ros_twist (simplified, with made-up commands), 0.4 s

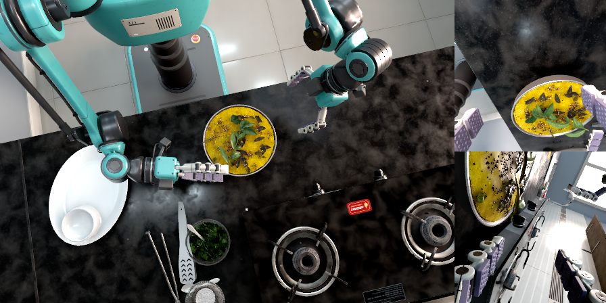R 635 106 998, 25 95 -18, -9 21 97, 68. L 513 338 1021, -1 -37 -93, 100 -3 0, 116. Camera 738 112 1863, -18 3 -98, 22 98 -1

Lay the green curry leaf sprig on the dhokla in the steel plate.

right_twist: {linear: {x: -0.002, y: -0.057, z: 0.098}, angular: {x: -0.01, y: -0.02, z: 0.00}}
right_gripper: {position: 0.080}
left_twist: {linear: {x: -0.001, y: 0.000, z: 0.001}, angular: {x: 0.00, y: 0.00, z: 0.00}}
left_gripper: {position: 0.116}
